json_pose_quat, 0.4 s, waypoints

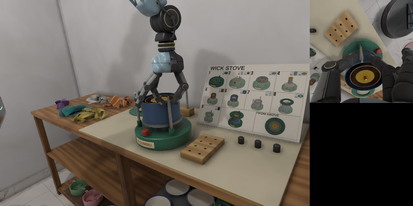R 697 -72 212, -5 3 -100, -90 42 5, 22, tips 0 -24 176, 30 115 164, 0 22 178, -30 118 163. Camera 294 -673 419, 47 83 -28, 85 -52 -12
{"arm": {"position": [0.697, -0.072, 0.212], "rotation": [0.012, 0.537, -0.843, -0.024], "gripper": 0.022, "thumb": [0.000, -0.024, 0.176], "index": [0.030, 0.115, 0.164], "middle": [0.000, 0.022, 0.178], "ring": [-0.030, 0.118, 0.163]}}

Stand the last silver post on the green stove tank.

{"arm": {"position": [0.720, -0.054, 0.255], "rotation": [0.012, 0.520, -0.854, -0.018], "gripper": 0.023, "thumb": [0.000, -0.024, 0.175], "index": [0.030, 0.124, 0.157], "ring": [-0.030, 0.125, 0.157]}}
